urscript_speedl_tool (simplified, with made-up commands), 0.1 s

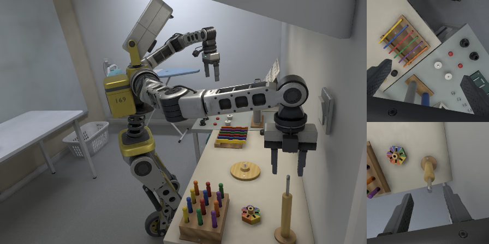R 215 383 495, 0 100 -1, 95 0 -32, 48. L 110 290 1195, 0 100 0, -30 0 95, 110. Base. Camera 628, -5 40 91, 99 13 0

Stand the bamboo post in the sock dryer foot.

right: speedl(in_tool([0.009, 0.002, 0.050, 0.00, 0.00, 0.00]), a=5)
right: rq_move(144)
left: speedl(in_tool([0.000, 0.000, 0.000, 0.00, 0.00, 0.00]), a=5)
left: rq_move(0)
set_base([0.000, 0.000, 0.00])
